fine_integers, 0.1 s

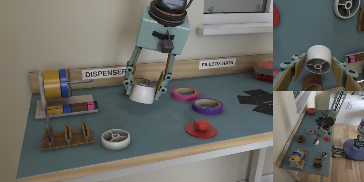R 743 421 95, 42 9 -90, 26 94 21, 73. Camera 52 663 350, 90 -28 -34, -30 -95 0
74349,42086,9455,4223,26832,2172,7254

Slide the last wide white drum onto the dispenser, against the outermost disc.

76885,42734,9808,7323,27302,3514,6221
